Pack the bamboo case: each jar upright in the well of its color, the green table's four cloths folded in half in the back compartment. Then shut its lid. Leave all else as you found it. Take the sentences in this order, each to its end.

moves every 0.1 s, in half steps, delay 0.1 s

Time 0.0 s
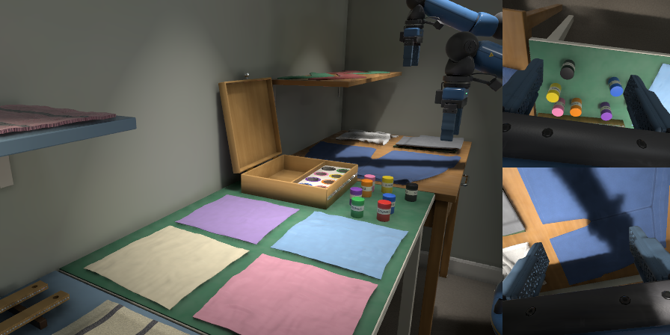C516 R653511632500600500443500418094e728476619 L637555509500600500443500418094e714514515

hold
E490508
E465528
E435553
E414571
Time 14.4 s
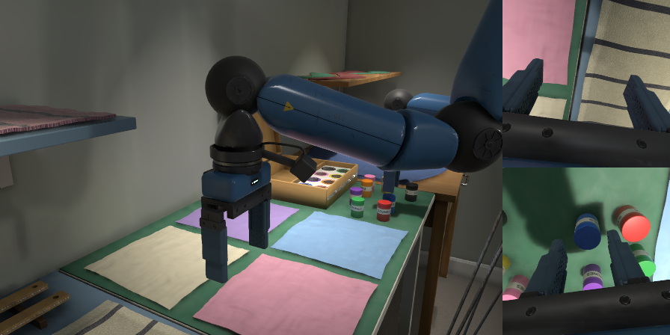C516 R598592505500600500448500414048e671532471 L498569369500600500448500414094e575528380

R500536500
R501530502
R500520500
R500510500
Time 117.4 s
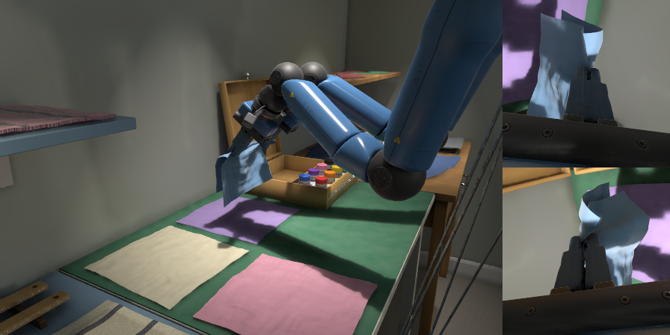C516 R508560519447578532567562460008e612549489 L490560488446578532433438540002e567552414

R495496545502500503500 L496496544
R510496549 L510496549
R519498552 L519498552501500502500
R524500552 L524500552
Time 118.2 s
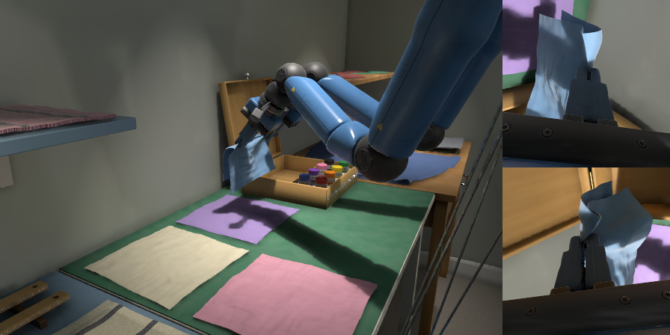C516 R513560542445577533566564460008e613549495 L494560511445577533434436539002e563547427

R523500554 L524498552501500502500
R522500553 L525500553
R522500553 L524500552
R524500552 L524500552
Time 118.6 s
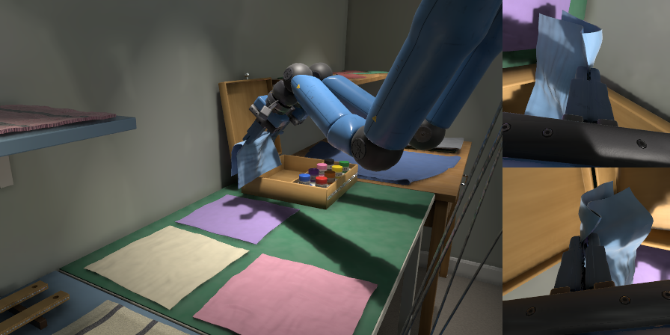C516 R518560554444576533565565461008e615549499 L500560523444576533435435539002e564544434

R525500553 L522500553
R525500553 L523498554501502502500
R522500553 L524498552
R522500553 L524500552
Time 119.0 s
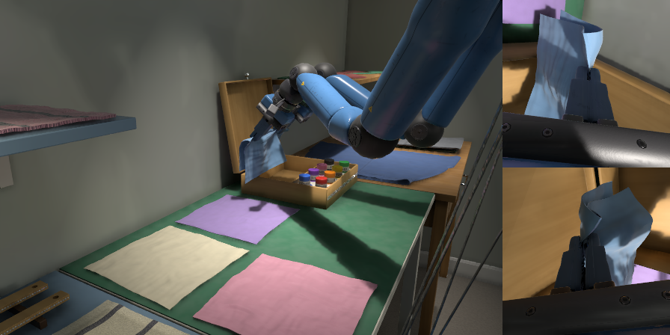C516 R523560565444576533565565461008e616548503 L505560534444576533435435539002e564540442

R524500552501500502500 L524500552
R524500552 L524500552
R523500550 L522500548
R519506541 L517506542
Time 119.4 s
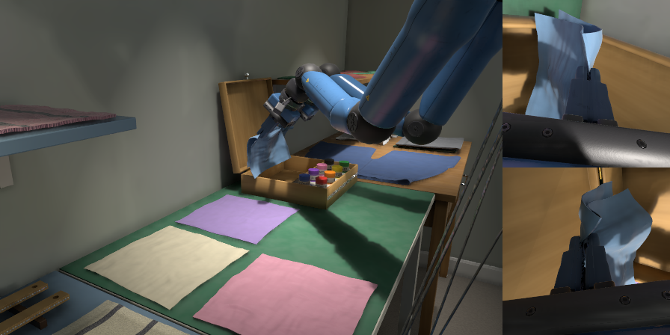C516 R528560577444576533565566461008e616547508 L510560546444576533435435539002e565534451

R512512531 L513512532
R505516521 L507516520501500502500
R501520512 L501520512
R500522507 L499522508
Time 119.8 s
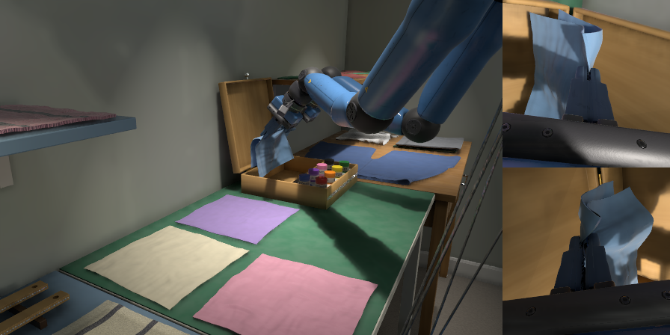C516 R531563583444576533565566461008e617547511 L512563553443575534436434539002e566530456

R500522507 L499520508
R498518511 L498518511499500498500
R498516514 L498516514
R499514516499500498500 L498516514
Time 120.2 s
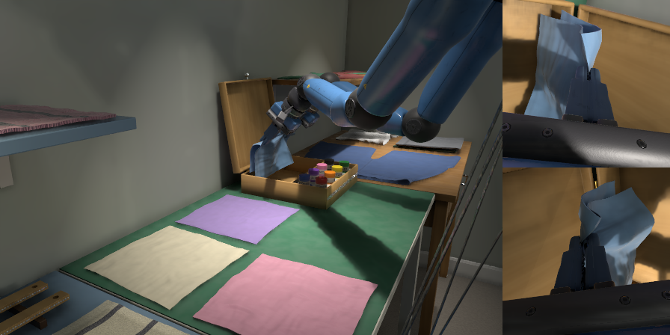C516 R530568586444576533565566461008e617547511 L512568555444576533435435539002e565528458

R499514516 L498514514502500499500
R498512514 L498510514500500497500
R498510511 L498510511499500498500
R499506508500500497500 L499506508
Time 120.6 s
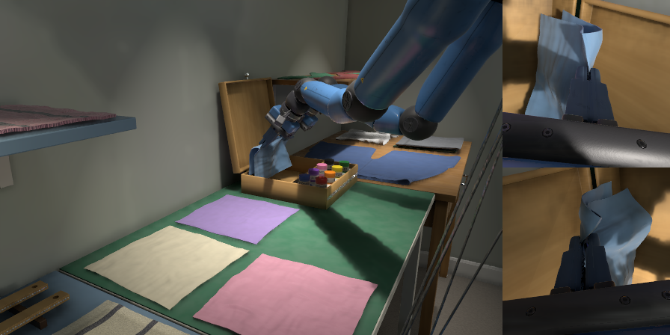C516 R530571589444576533565565461008e616546513 L511571558445577533434436539002e564524461

R501504504 L501504504
hold
hold
R500498500 L500498500
hold
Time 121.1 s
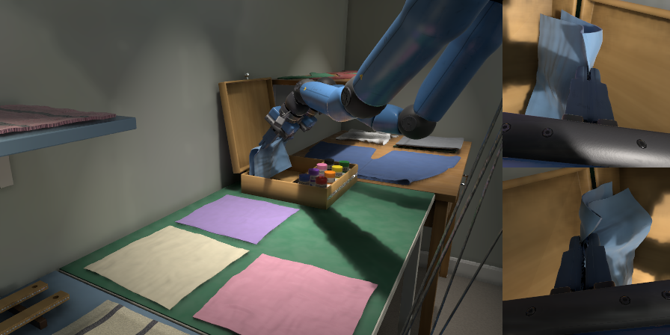C516 R530572590445577533566564461008e615545514 L511572559445577533434436540002e564522463

hold
hold
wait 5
R500500500498502501500 L498500501
R496500501 L497502502
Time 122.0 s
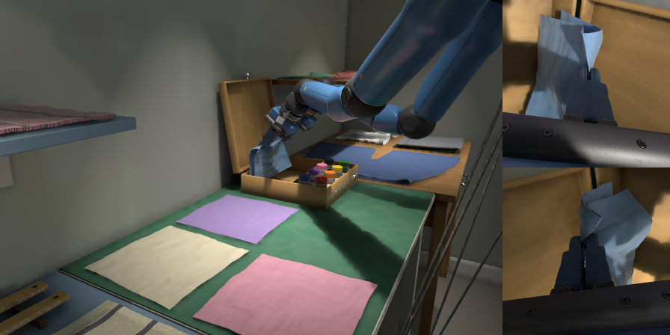C516 R530572590445577533566564460008e615545514 L511572559445577533434436540002e564522463

R491500504 L493502505
R489502508 L489504508499500498500
R487504509 L484504509
R482504510499500498500 L482504510
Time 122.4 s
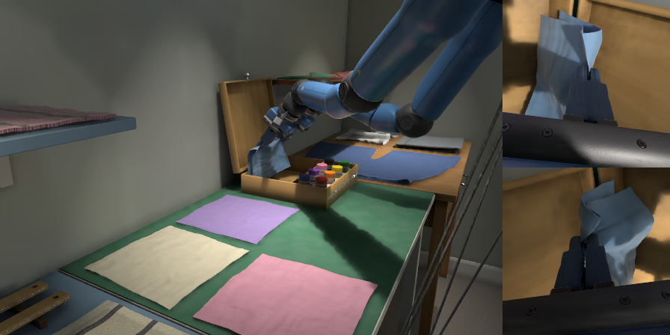C516 R528573591445577533565564460008e614544515 L509573561445577532434436540002e563520464

R482506510 L485506510
R485506510 L487506509499500498500
R490508507499500498500 L490508507
R494512502 L493512505500500497500
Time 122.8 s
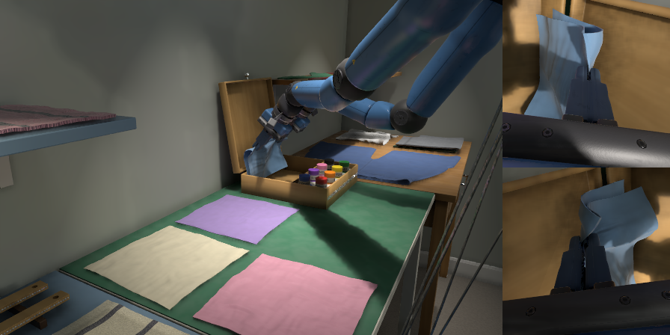C516 R524574594446578532566563459008e611542518 L505574563446578532433437540002e560513468

R497516500500500497500 L498516501500502497500
R502518499499500496500 L502516499498500497500
R505516497498500497500 L507518495498500497500
R511516495498500497500 L511518495498500497500
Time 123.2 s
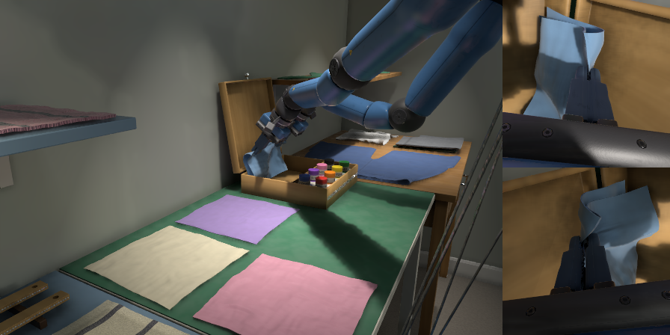C516 R524578594448579532568561459008e610541518 L505578563448579531432439541002e559508471

R514518492497500495500 L513520491497500495500
R515516490497500495500 L516514491497500495500
R516516489497500495500 L516516489497500495500
R516516489497500495500 L516516489497500495500
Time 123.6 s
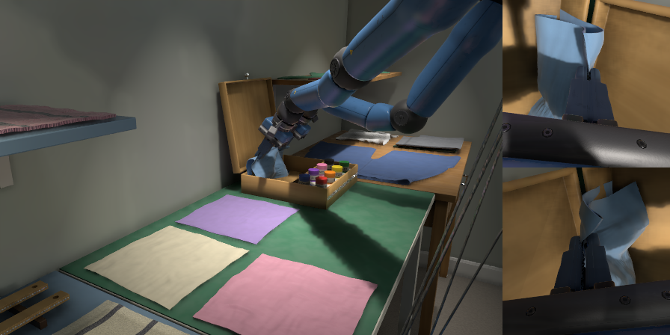C516 R527582592451582530570558457008e611542518 L508582561451582529430443542002e559508471

R516516489497500495500 L516516489498500494500
R518516490497500495500 L518516490498500494500
R518516490498500494500 L518516490497500495500
R518514490498500494500 L518514490497500495500
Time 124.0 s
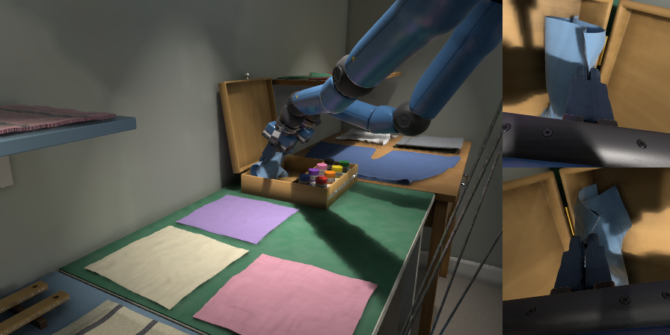C516 R530586590454584528572554456008e613543516 L512586559454584528428446543002e560512469

R518516487495500493500 L518516487497500495500
R518516487495500493500 L518516487497500495500
R519514489495500493500 L518514490495500493500
R518514490495500493500 L519514489495500493500
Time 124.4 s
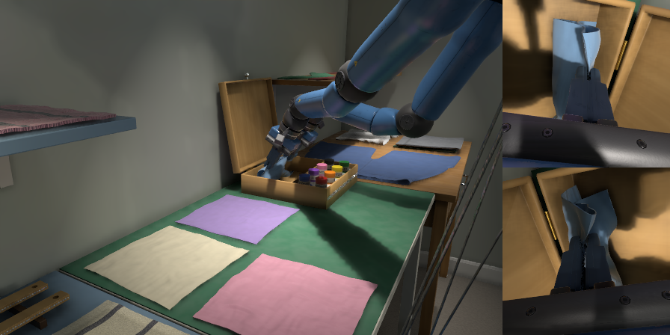C516 R534589587458587525574549454008e614544515 L516589556458587525426451545002e561514468

R518514490495500493500 L519512489495500493500
R518514487497500495500 L518514487495500493500
R518512487498500494500 L519512489497500492500
R521512488497500492500 L518512487497500492500
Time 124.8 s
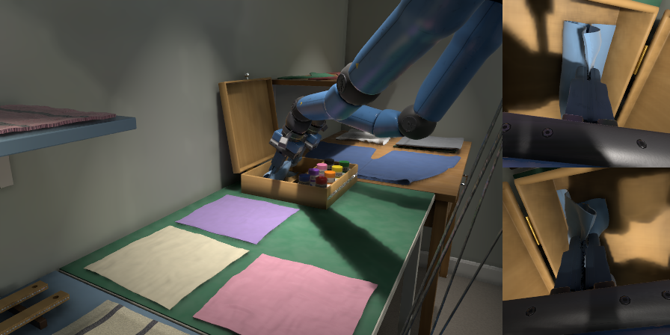C516 R538592585462590523576544453008e615545514 L520592554462590522423456546002e562516467

R519512489495500493500 L518512487495500493500
R519514489495500493500 L518514487495500493500
R519512489495500493500 L519514489495500493500
R518510490495500493500 L518510490495500493500
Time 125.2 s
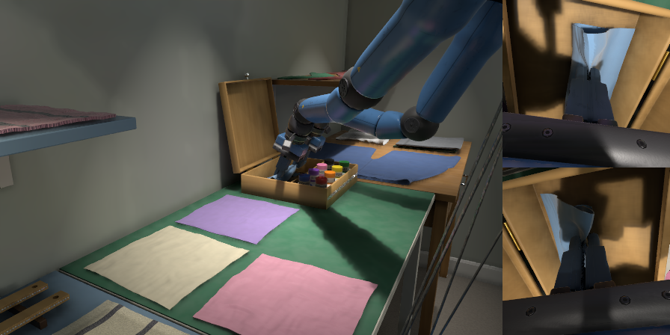C516 R542595582467592520579539452008e617546512 L524595551467592520421462548002e563518466

R516510489495500493500 L518508490495500493500
R516510489495500493500 L516508489497500492500
R516508489497500492500 L516508489497500492500
R515508490498500494500 L515510490497500495500
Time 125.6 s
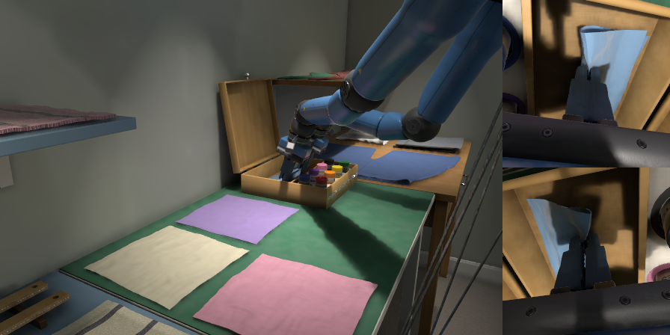C516 R546598580471594517580533451008e618547512 L528597549472594517419467549002e564519465

R511510492497500495500 L513510494497500495500
R509512496497500495500 L510512493497500495500
R506512498498500497500 L505512497498500497500
R503510498 L503512498498500497500
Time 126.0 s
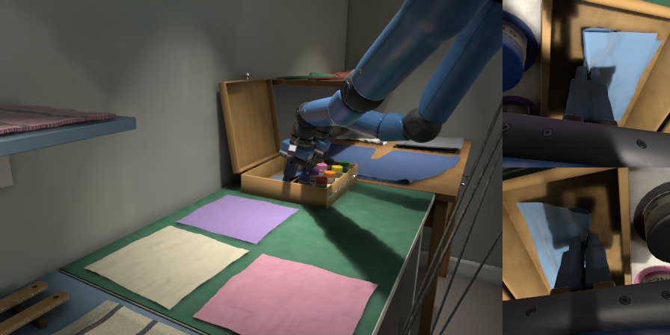C516 R549600578475596515582529450008e618547511 L530600548475596515418471550002e564519465

R502506499499500498500 L502506499
R502504499 L502502499
L502502499
hold
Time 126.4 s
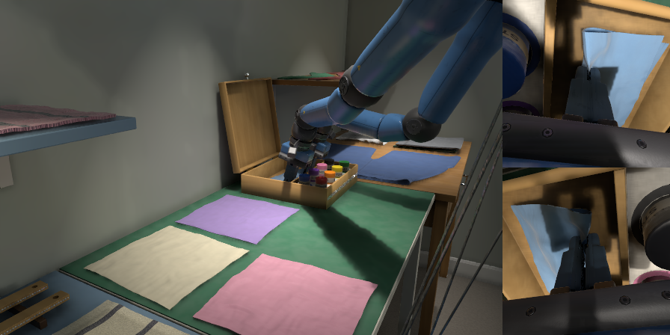C516 R549602578476596514582528450008e618547512 L531602547476596514418472550002e564517467

hold
R500500500500500500511 L500500500500500500517
hold
hold
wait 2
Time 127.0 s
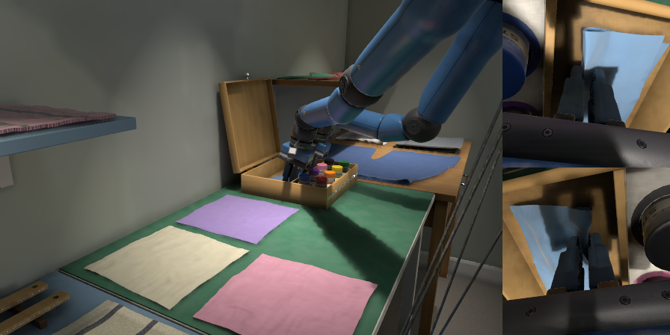C516 R549602578476596514582528450018e618547512 L531602548476596514418472550019e564517467

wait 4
R502496499500498500500 L500496500
R502494499502496499500 L502492499
R502490499 L502488499
R500484497501500502500 L502484499
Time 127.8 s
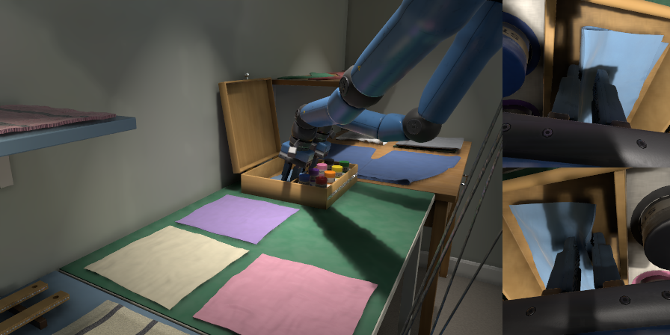C516 R549601578476596514583528451019e618547511 L531601548476596514418472550019e564518466

R502480499 L502480499503500500500
R503478498501500502504 L502478496501500502504
R502474499 L500474497501500502500
R500472497501500502509 L499472498501500502509
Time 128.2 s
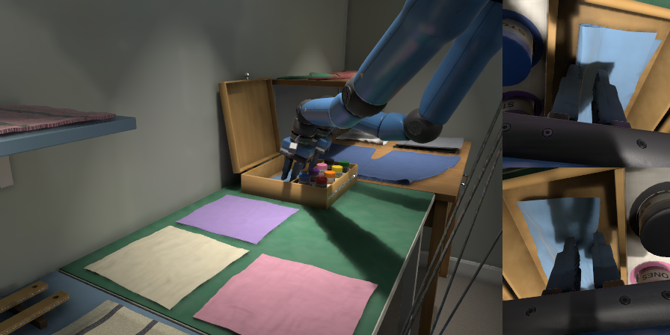C516 R550597578475596515582529451019e619547511 L531597547476596515418471549019e565522463

R498468497 L498470497501500502500
R495468496501500502515 L496468498501500502515
R492466496 L492466496501500502500
R490468492501500502508 L489466491501500502507
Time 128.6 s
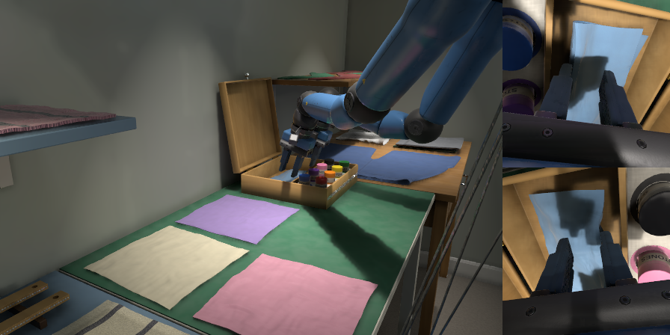C516 R549590577474595516582531452034e619547511 L530590547475595516418470549034e565525460

R484470484 L485472481
R480474475500500500506 L480476475500500503507
R477480470501500502500 L478480472
R478486472 L478484472
